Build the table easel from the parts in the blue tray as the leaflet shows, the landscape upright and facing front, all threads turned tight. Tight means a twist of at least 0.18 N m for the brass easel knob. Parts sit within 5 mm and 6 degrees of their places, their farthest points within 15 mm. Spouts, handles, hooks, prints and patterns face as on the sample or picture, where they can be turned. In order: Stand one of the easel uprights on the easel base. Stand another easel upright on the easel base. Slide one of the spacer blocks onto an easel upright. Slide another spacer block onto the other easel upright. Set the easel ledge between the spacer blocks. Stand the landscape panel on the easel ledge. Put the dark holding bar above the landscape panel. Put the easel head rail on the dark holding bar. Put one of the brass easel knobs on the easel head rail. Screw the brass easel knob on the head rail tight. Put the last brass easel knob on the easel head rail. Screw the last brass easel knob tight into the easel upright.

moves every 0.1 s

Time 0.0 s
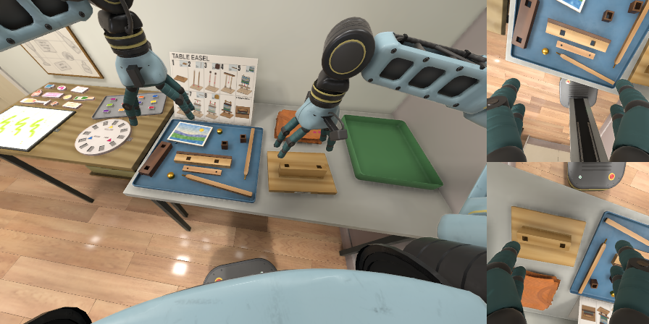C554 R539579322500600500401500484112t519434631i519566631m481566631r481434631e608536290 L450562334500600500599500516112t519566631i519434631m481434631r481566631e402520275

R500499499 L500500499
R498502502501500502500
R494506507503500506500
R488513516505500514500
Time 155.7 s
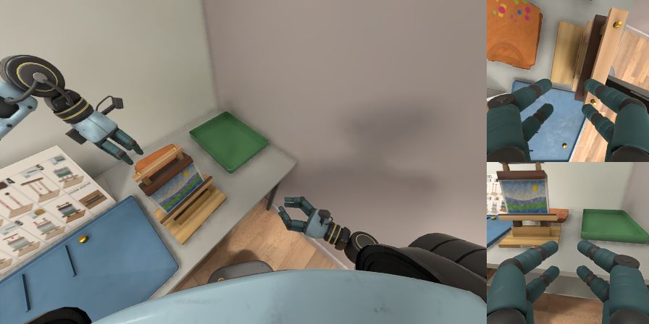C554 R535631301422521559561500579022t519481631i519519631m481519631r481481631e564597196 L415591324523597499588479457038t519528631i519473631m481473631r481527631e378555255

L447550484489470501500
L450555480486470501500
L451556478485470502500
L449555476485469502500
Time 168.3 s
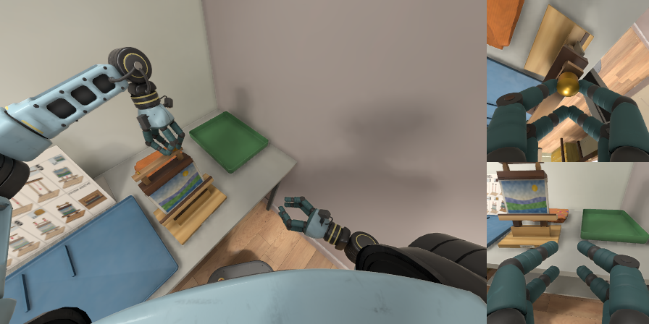C554 R534631300422521559561500579022t519481631i519519631m481519631r481481631e563596196 L444593332510596475595483474018t518517630i519483630m481495626r481506626e398549281

L492503504511571490500t500483493i501530484m500516490e497496497
L493502506511572491500i501530484r500484490
L495502508512572491500i501530484
L497502509512572491500i501530484
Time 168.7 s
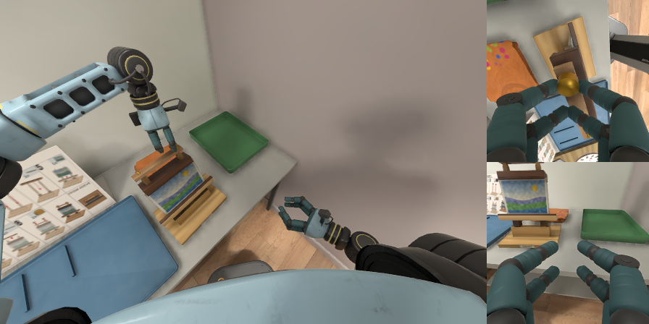C554 R535631300422521559561500579022t519481631i519519631m481519631r481481631e563596196 L441593334503598483539483409018t518517630i519483630m481495626r481506626e397548280

L499502509512571491500i501530484r500483490
L501501509511568492500
L502501506508548494500
hold
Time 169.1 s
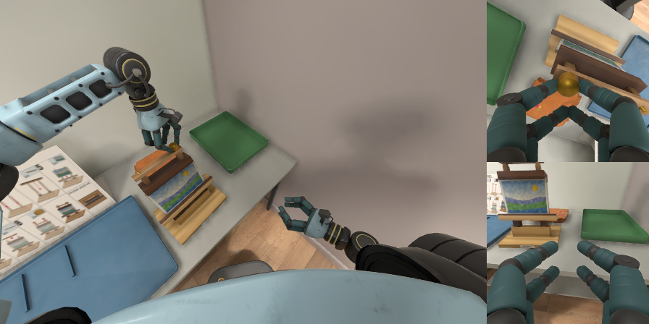C554 R535631300422521559561500579022t519481631i519519631m481519631r481481631e564596196 L441594338504600494462495408018t518517630i519483630m481495626r481506626e396549279

hold
hold
hold
L500500499499497501500t501487495i500523489m500512493r500487493
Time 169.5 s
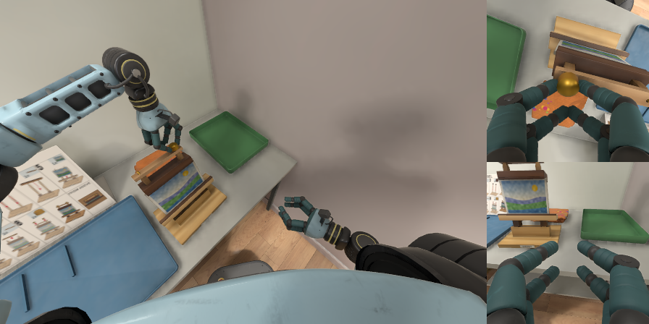C554 R535631300422521559561500579022t519481631i519519631m481519631r481481631e563596196 L441594338504600494455497411018t518517630i519483630m481495626r481506626e395549279

L500500498499493501500t500495499i500508497m500504498r500496498
L500500497498484502500t500501500i500499500m500499500r500501500
L500500495496474503500t500503500i500497500m500497500r500503500
L499499493493457502500t500505500i500496500m500496500r500505500
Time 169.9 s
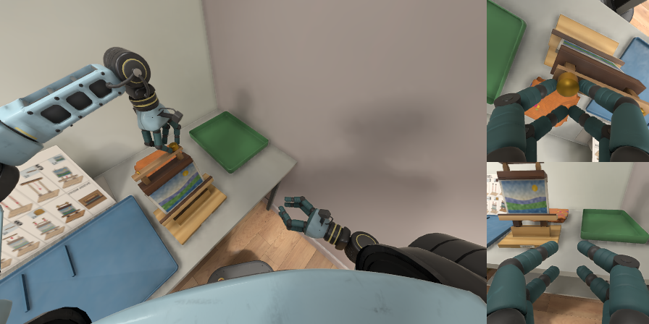C554 R535631300422521559561500579022t519481631i519519631m481519631r481481631e563596196 L441594337503600492475493403024t518520630i519480630m481493627r481508627e396549279

L499497491490443500500t500507501i500494501m500487503r500512503
L500495489490434499500t500505501m500486504r500513504e492500492
L501495488491431499500t500502501m500487503r500512503e490498491
L504496489492430502500i500499501m500492502e491496492
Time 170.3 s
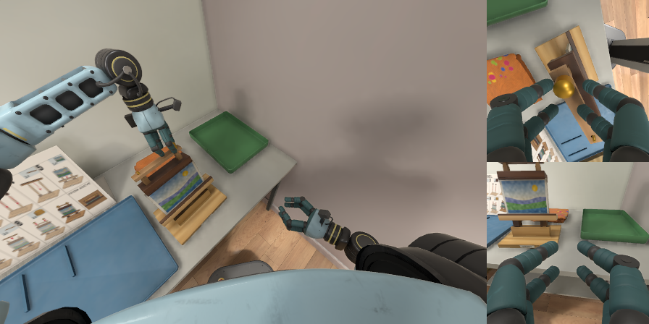C554 R535632300422521559561500579022t519481631i519519631m481519631r481481631e563597196 L441593333513598486550482416034t518525631i519475631m481479630r481521630e394550277

L507496491491430505500m500495501r500505501
L509497493490431508500
L511497495490431509500
L512498497489431509500i500501499
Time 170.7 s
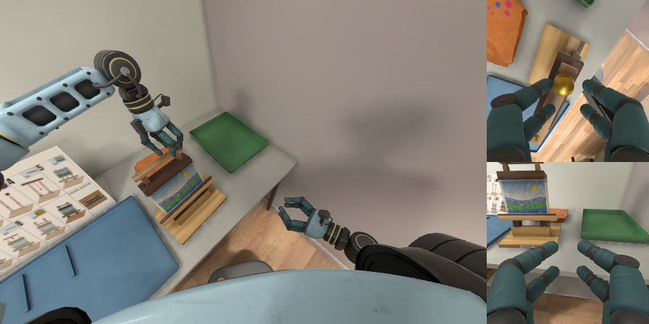C554 R534632300422521559561500579022t519481631i519519631m481519631r481481631e563597196 L444593332515598487597483484035t518525631i519474632m481476631r481525631e392548276

L512498499489431509500
L511498501489431509500
L510498503490431509500e507492506
L509499506490431509500e508492507
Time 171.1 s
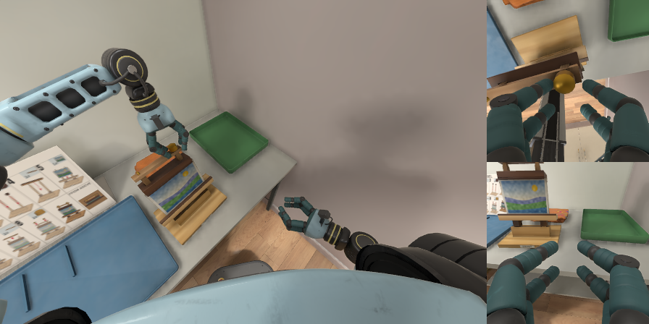C554 R534631300422521559561500579022t519481631i519519631m481519631r481481631e563596196 L448592332515598487577496563034t518525631i519475631m481475631r481525631e394547278

L508500508490431509500e508492506
L506500509489432509500
L503500509489432509500
L501500510489432509500
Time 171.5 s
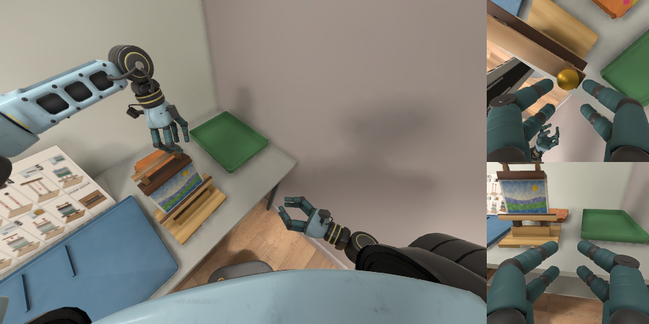C554 R534631300422521559561500579022t519481631i519519631m481519631r481481631e563596196 L449592336515598487505513599034t518525631i519475631m481475631r481525631e397544280

L499501509490431509500
L496502509490431509500
L494501508490431509500
L492501506489431509500
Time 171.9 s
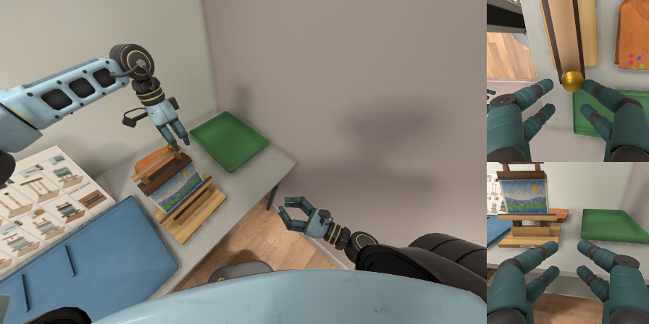C554 R534631300422521559561500579022t519481631i519519631m481519631r481481631e563596196 L448593339516598487429520567034t518525631i519475631m481475631r481525631e399543281

L491502504489431509500e501493500
L490502502489431509500t501500500
L489502500490432509500
L489502497489432510500
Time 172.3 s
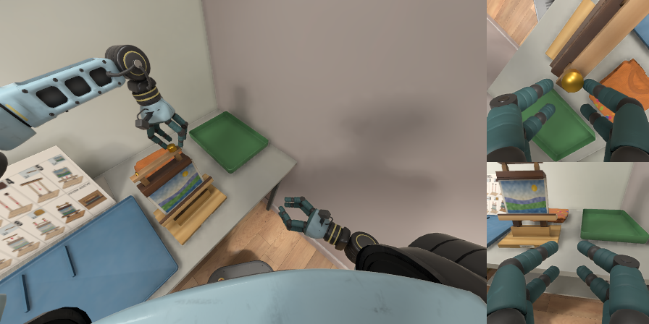C554 R535631300422521559561500579022t519481631i519519631m481519631r481481631e563596196 L444594341515598487402514490034t519525631i519475631m481475631r481525631e399541281

L490501495490435509500
L494500496493454506500
L497500498
L500500499499493501500
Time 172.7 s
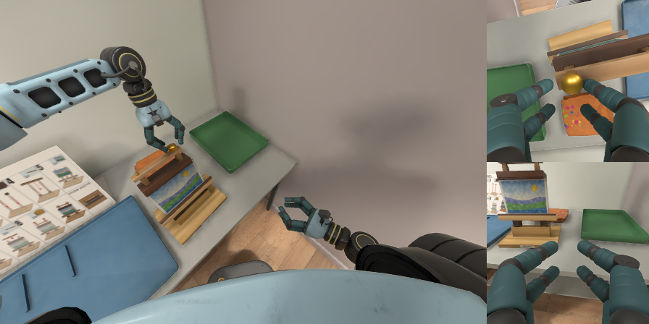C554 R535631300422521559561500579022t519481631i519519631m481519631r481481631e563596196 L442594340515598487418505443034t519525631i519475631m481475631r481525631e398539280

hold
hold
Lt499500500
L500499498
L499499496501500499500
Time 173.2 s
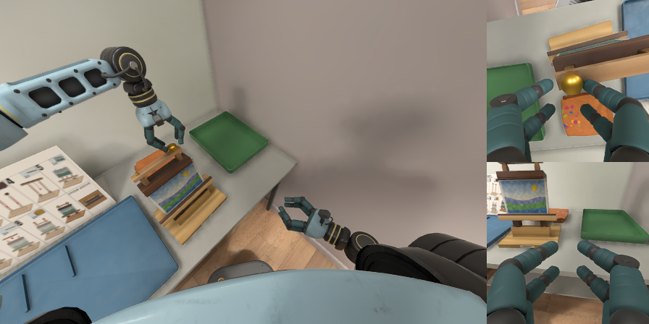C554 R535631300422521559561500579022t519481631i519519631m481519631r481481631e563596196 L442594340515598487419505442034t518525631i519475631m481475631r481525631e398539280

L497498495
L498498495
Lt501500500
hold
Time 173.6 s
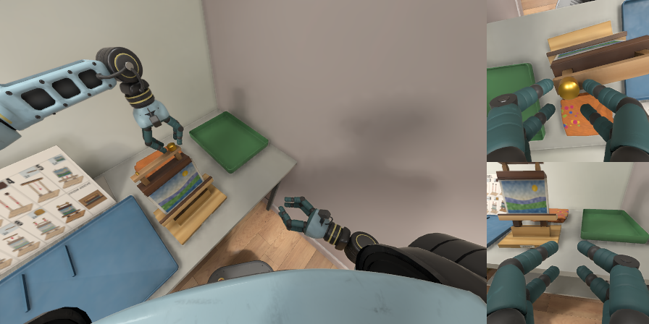C554 R535631300422521559561500579022t519481631i519519631m481519631r481481631e563596196 L442594339516598488419506442034t519525631i519475631m481475631r481525631e396539278

L500500499
hold
Lt500495500i500505500m500505500r500495500
Li500509500
Lt500495500i500504500m500505500r500495500
Lt500495500i500504500m500505500r500495500
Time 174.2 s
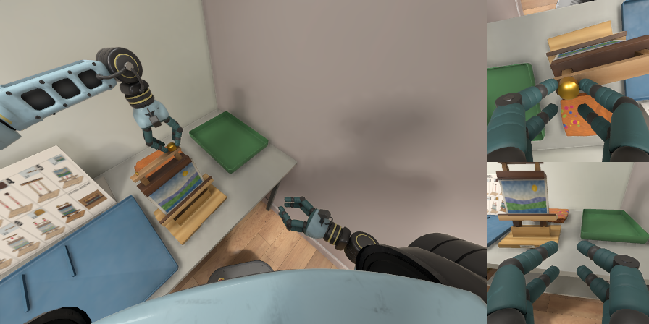C554 R535631300422521559561500579022t519481631i519519631m481519631r481481631e563596196 L441594339516598488419506442023t519521631i519481631m481480631r481520631e396539278

Lt500499500i500501500m500501500r500499500
Lt500489496i500517494m500517494r500483494
Lt500484493i500526489m500524489r500476489
Lt500488495i500518492m500515493r500484493
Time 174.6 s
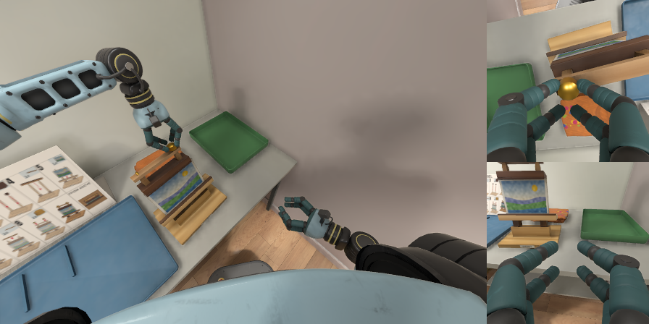C554 R534631300422521559561500579022t519481631i519519631m481519631r481481631e563596196 L441594339516598488419506442017t519517630i519484630m481494627r481507627e396539278

L501499499501503499500i500517494m500505498r500494498
L504498501504523497500t500490497i500514495m500503499r500497499
L508498503508546494500t500491498i500513496m500502500r500498500
L511498503511563493500t499492498i500513496m500501500r500499500
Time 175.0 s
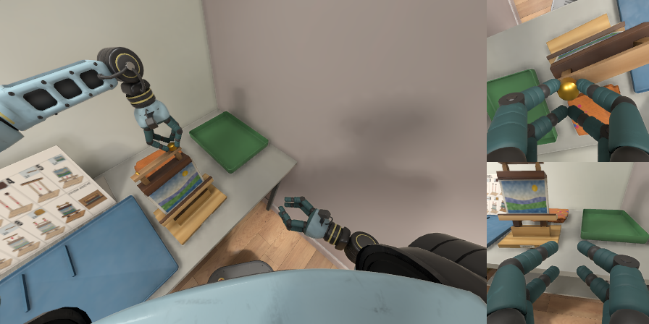C554 R535631300422521559561500579022t519481631i519519631m481519631r481481631e564596196 L443594339516598488408511463017t519517630i519483631m481493627r481506627e397540279

L513498502512568492500t499491497i500514495m500503499r500497499
L513497499512570492500e505501504
L512497496512570492500t500492497m500502499r500498499
L511497493512570492500
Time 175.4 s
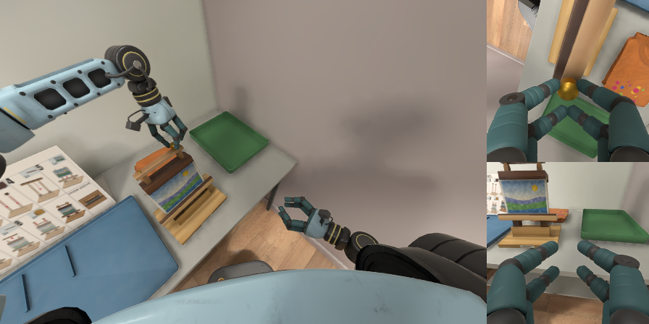C554 R535631300422521559561500579022t519481631i519519631m481519631r481481631e563596196 L447593339516598488413520546017t518517631i519484631m481493627r481507627e398541280

L509497491512570492500
L507497490511570492500i500512495r500499499
L505498489511570492500t500492498i500511496m500501500
L502498488511570492500r500499500
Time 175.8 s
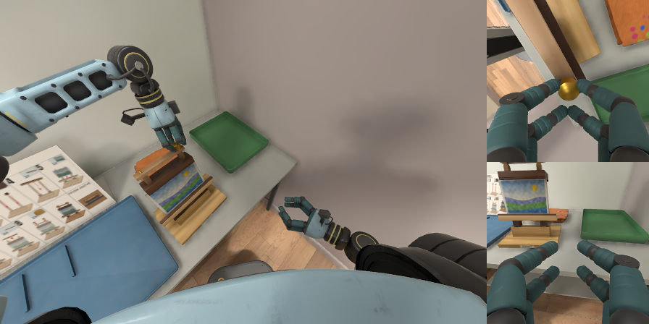C554 R535631300422521559561500579022t519481631i519519631m481519631r481481631e564596196 L449592337516598488480515597017t519518631i519484631m481493627r481507627e397543280

L500498487512571491500
L497499487512571491500
L495499488512570492500t500493498i500510497m500499500r500500499
L493500490511570492500i500508497r500501500
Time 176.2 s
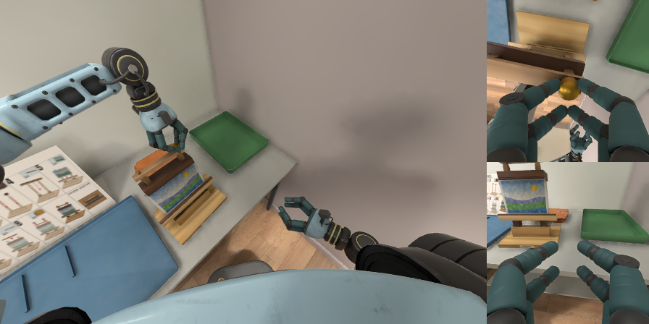C554 R535631300422521559561500579022t519481631i519519631m481519631r481481631e564596195 L448592333516598489561499579018t519518631i519484631m481493628r481507628e394546277

L492501491511570492500t499494498m500498501r500502501e494503495
L491501494511570492500i500508497
L490501496512570492500t499493498i500509497m500499500r500501500
L489502498512570492500m500501500r500499500
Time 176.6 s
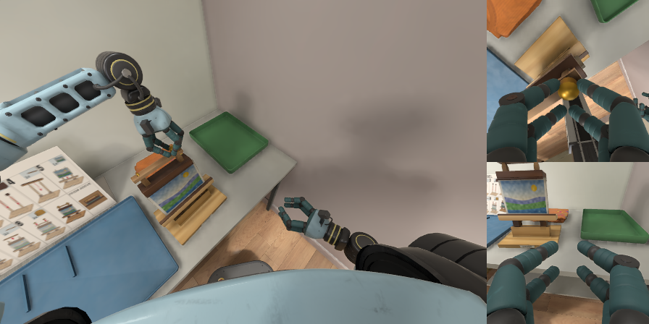C554 R535632300422521559561500579022t519481631i519519631m481519631r481481631e563597196 L445593331516598488599484506018t519518631i519483631m481491628r481509628e392548275

L489502500511571492500
L490502503511571492500i500511496m500501499r500499499
L491502505511570492500
L492503507511570492500t500494498i500509497m500499500
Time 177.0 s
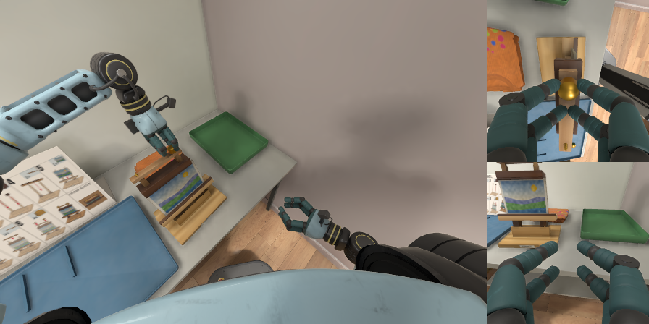C554 R534632300422521559561500579022t519481631i519519631m481519631r481481631e563597196 L441594332516598488566480428018t519518631i519483631m481492628r481508628e391550275

L494502509512570492500
L497502510512570492500t500492498i500512496m500501500r500499500
L499502510511566492500t500491497i500513495m500503499r500497499
L500501506508547495500i500514494m500504498
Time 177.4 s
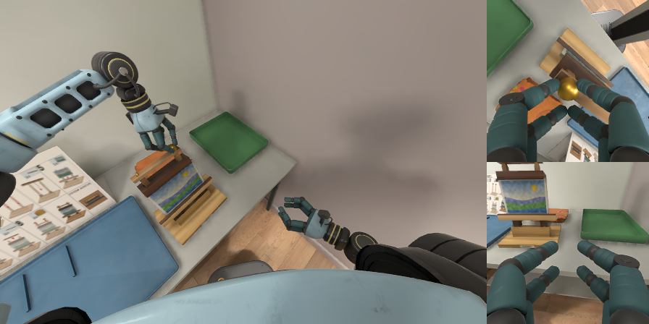C554 R535632300422521559561500579022t519481631i519519631m481519631r481481631e563597196 L440595336516598488488490401017t519517631i519483631m481492628r481507627e393552277

L501500503504524497500t500493497i500513495m500502499r500498499
Lt500494498i500511496m500501500r500500501
Lm500500501
L500500499t500492498i500512496m500502500r500499500
Lt500494498i500509497m500501499
